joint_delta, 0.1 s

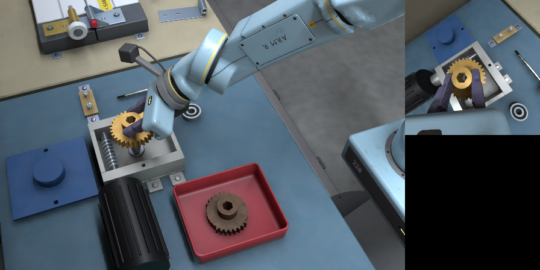R joints -15 31 -41 114 120 17 67, 627 -175 100, 69 -29 -67, -39 -92 0, 34. Torso joints 439. Camera 695 354 698, -22 -58 -78, -94 35 0

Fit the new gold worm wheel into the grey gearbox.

R494506491504509511490487
